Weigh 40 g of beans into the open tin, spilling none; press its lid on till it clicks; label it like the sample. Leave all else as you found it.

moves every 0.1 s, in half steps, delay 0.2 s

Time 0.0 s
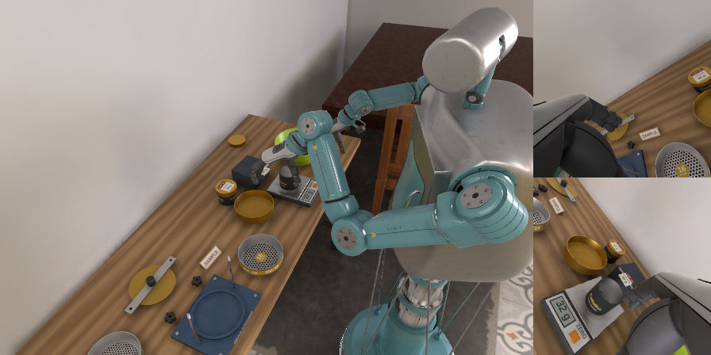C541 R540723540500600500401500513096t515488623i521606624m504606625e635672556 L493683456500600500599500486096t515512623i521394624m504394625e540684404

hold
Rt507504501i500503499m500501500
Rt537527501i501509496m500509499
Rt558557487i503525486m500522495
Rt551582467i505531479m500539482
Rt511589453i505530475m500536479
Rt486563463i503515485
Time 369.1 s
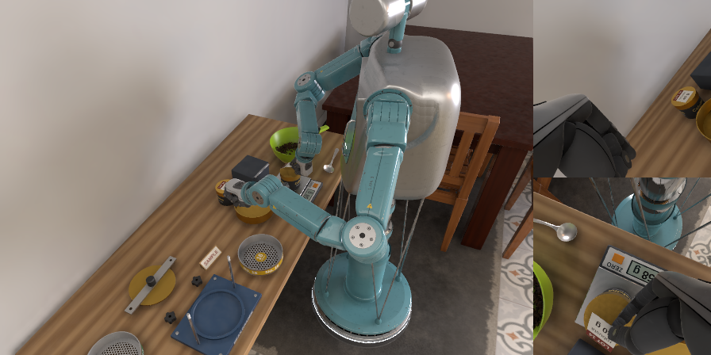C541 R507736536444547568541587473000t516545623i516556624m507545563e526677576 L461713466480596520563528427000t521456580i518453624m506456575e538675392

L537520592496558499500
L538522596496558499500
L536522598496556501500
L536522598494556501500
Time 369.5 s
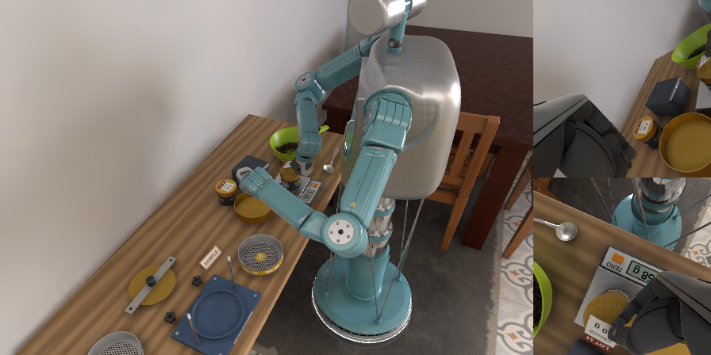C541 R507736536444548568541587473000t516545623i516556624m507545563e526677576 L469717483488597523533525409000t521456580i518453624m506456575e530680399

L538522598494556499500
L539522600496556499500
L539522600496556499500
L536520596496556501500
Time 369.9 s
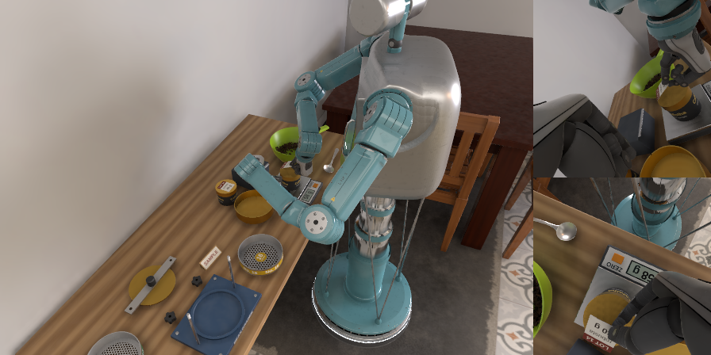C541 R507736536444548568541587473000t516545623i516556624m507545563e526677576 L477722504498598522492522403000t521456580i518453624m506456575e519687416

L535520594496556501500
L535520592494554499500
L534520590494554499500
L532518583496554501500
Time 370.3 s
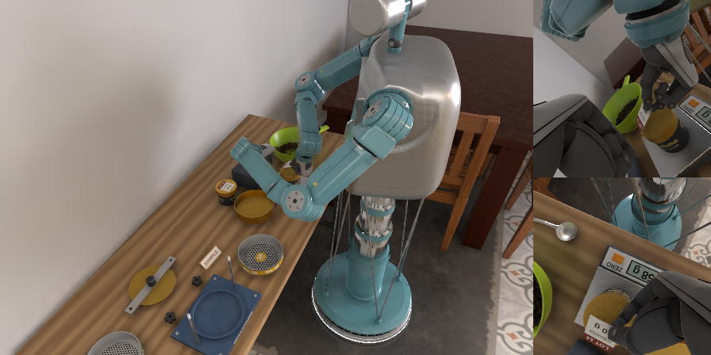C541 R507736536444548568541587473000t516545623i516556624m507545563e526677576 L487728527507598517448518416000t521456580i518453624m506456575e507688446

L528516572496550501500
L520510551496536501500
L512506532498524500500
L505504513
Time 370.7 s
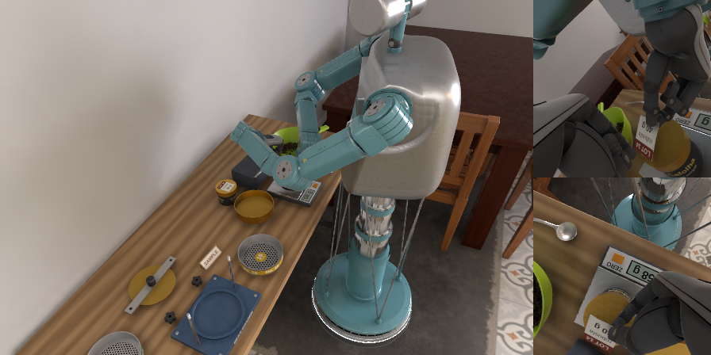C541 R507736537444548568541587473000t516545623i516556624m507545563e526677576 L494731544512599510421516441000t521456580i518453624m506456575e505682471

hold
hold
hold
hold
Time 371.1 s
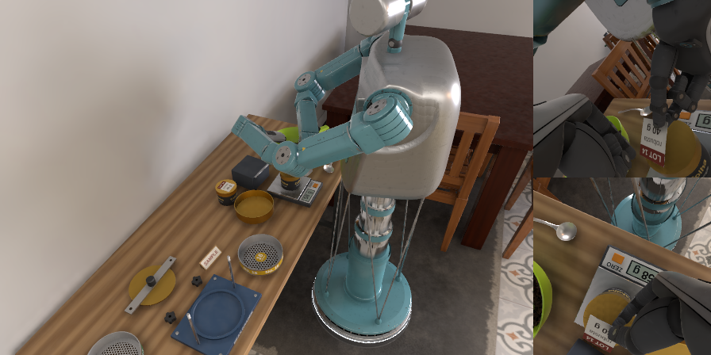C541 R507736536444548568541587473000t516545623i516556624m507545563e526677576 L495732546513599508417515447000t521456580i518453624m506456575e505681474

hold
hold
L498500499
hold
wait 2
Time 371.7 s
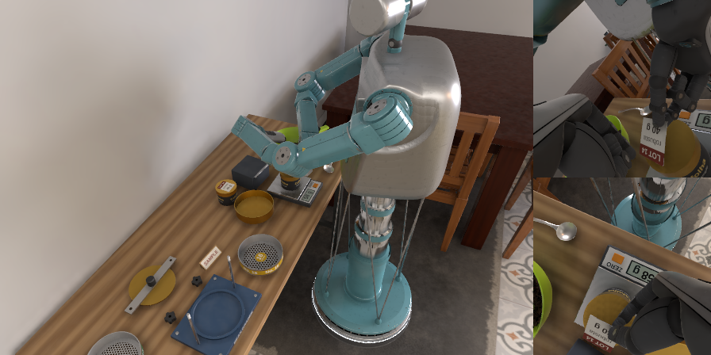C541 R507736536444548568541587473000t516545623i516556624m507545563e526677576 L495732546513599508417515447000t521456580i518453624m506456575e505681474

R501506498502500500500 L506506499
R501512496504498499500e508516490 L512514497498502500500
R503518495504498499500e514524488 L517526492
R503520497504498499500e514522490 L520534491
R502514500e511518495 L518534491
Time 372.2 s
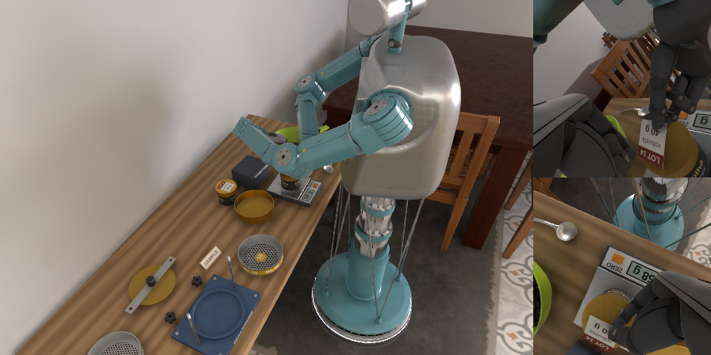C541 R507738536444547568542587475000t516545623i516556624m507545563e528679575 L497735545513599508416515447000t521456580i518453624m506456575e506683474

R500508500e510516500 L515532494
R500504500 L507526496
L504522499
L502516500
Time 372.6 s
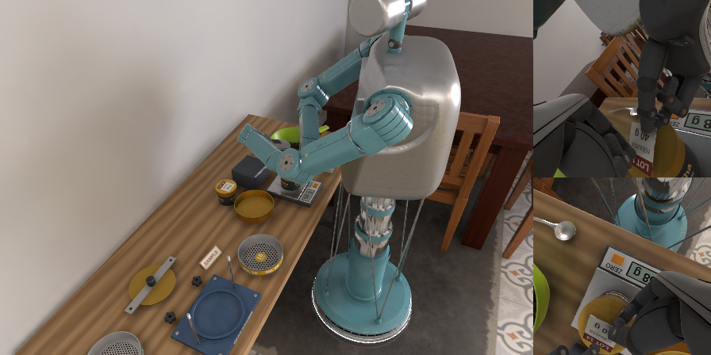C541 R507740536444546569543587476000t516545623i516556624m507545563e530682574 L500742544513599507416515447000t521456580i518453624m506456575e508686472

R500500500 L502510500
hold
hold
hold
